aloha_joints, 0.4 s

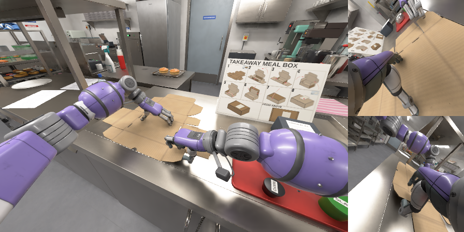R joints 103 40 -85 120 63 -35 15, 447 67 920, 13 33 -93, 31 88 36, 29, tips 16 16 107, 16 77 108, 6 43 74, -10 40 66. L joints 100 40 -59 62 103 -79 -79, 619 207 899, 17 -3 -98, 2 100 -2, 96, tips 13 31 111, 20 -121 113, 4 -122 114, -13 -125 110. Torso joints 375. Base. Head 13 36. Camera 187 18 1271, 80 18 -58, 22 -98 0
[1.749, 0.694, -1.034, 1.084, 1.796, -1.378, -1.378, 1.00, 0.013, 0.031, 0.111, 0.020, -0.121, 0.113, 0.004, -0.122, 0.114, -0.013, -0.125, 0.110, 1.803, 0.702, -1.479, 2.094, 1.092, -0.604, 0.267, 0.30, 0.016, 0.016, 0.107, 0.016, 0.077, 0.108, 0.006, 0.043, 0.074, -0.010, 0.040, 0.066, 0.375, 0.000, 0.000, 0.000, 0.219, 0.620]

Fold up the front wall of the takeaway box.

[1.738, 0.686, -1.034, 1.066, 1.801, -1.375, -1.394, 1.00, 0.015, 0.023, 0.116, 0.021, -0.118, 0.115, 0.004, -0.121, 0.114, -0.013, -0.126, 0.109, 1.695, 0.715, -1.410, 2.098, 0.982, -0.425, 0.287, 0.28, 0.016, 0.018, 0.107, 0.017, 0.074, 0.107, 0.006, 0.043, 0.074, -0.010, 0.040, 0.065, 0.375, 0.000, 0.000, 0.000, 0.220, 0.620]
